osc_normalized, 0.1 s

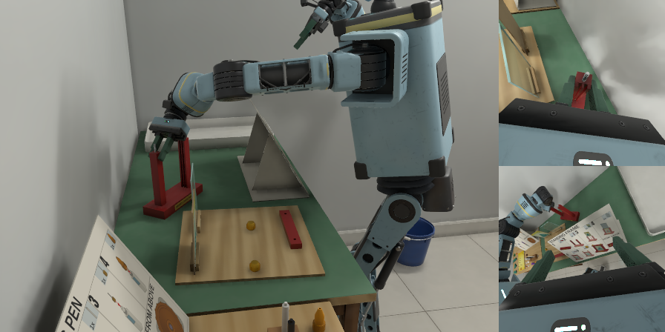R 375 -210 466, 39 63 -68, 48 -76 -43, 110. L 580 411 187, -2 75 -66, 100 3 0, 26. Base. Camera -233 1371 652, 43 -82 -38, -89 -46 -1

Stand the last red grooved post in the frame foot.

[0.000, 0.000, 0.000, 0.000, 0.000, 0.000, -1.00, 0.000, 0.000, 0.000, 0.000, 0.000, 0.000, 0.03, 0.000, 0.000, 0.000]
